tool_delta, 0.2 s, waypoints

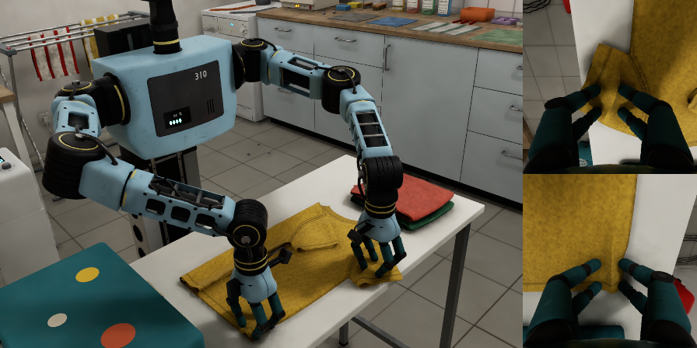R -53 672 677, 0 100 0, 65 0 -76, 22, tips 18 -19 131, 19 19 131, -19 20 131, -19 -19 131. L 204 672 829, 0 100 0, -65 0 76, 22, tips 19 19 131, 19 -20 131, -19 -20 131, -19 19 131. Base. Camera 688, -3 47 88, 100 6 0

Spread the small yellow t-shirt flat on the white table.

R500492502500500500487t500506501i500492500m500492500r500505500 L500509502499500500488t500493500i500506500m500508500r500493500 B501500500
